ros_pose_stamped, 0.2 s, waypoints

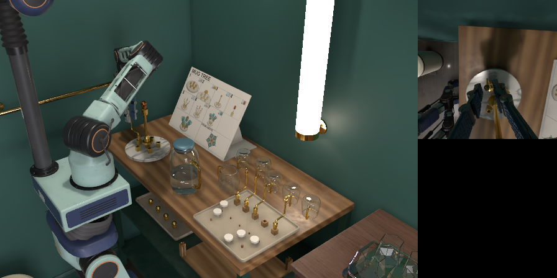R 406 482 947, 0 0 -100, 95 32 0, 24. Base. Camera -392 -1197 1894, 51 70 -51, 80 -59 -2
pose: {position: {x: 0.4064, y: 0.4823, z: 0.9466}, orientation: {x: -0.585, y: -0.811, z: 0.002, w: 0.001}}
gripper: {position: 0.0239}
base: {forward: 0.0000, left: 0.0000, turn_left: 0.000}

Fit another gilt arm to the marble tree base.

pose: {position: {x: 0.4064, y: 0.4822, z: 0.9470}, orientation: {x: -0.585, y: -0.811, z: 0.002, w: 0.001}}
gripper: {position: 0.0238}
